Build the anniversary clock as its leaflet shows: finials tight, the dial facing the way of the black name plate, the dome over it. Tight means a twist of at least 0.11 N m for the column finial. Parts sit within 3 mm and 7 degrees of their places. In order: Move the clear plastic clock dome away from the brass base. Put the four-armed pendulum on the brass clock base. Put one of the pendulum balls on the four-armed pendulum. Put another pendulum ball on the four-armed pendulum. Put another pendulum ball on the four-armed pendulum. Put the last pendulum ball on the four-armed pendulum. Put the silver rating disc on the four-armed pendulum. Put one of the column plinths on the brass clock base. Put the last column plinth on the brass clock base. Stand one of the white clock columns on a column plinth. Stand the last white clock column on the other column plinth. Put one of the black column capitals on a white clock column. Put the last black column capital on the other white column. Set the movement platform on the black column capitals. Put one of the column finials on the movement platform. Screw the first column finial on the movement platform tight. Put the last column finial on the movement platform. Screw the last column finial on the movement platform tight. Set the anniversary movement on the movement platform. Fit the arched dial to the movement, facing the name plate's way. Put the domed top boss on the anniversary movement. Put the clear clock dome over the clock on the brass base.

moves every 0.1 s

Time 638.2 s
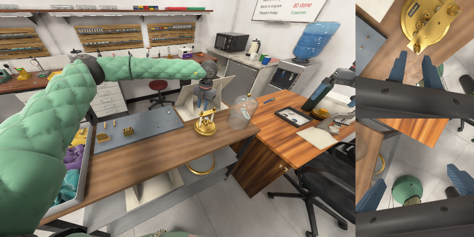C541 R662571354500600501588500453110e692549235 L533602389500600500580500441039e409540367 E504541

L478479496500484500500
L475488496500482500500
L473493496500481500500
L472497495500481500500
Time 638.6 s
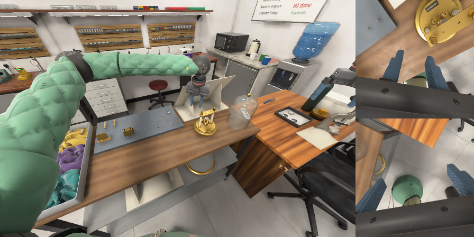C541 R662571354500600501588500453110e692549235 L523598387500600500593500464040e400537364 E504541

L471499496500481500500
L471501496500481500500e478499493
L470502496500481500500
L470503495500481500500
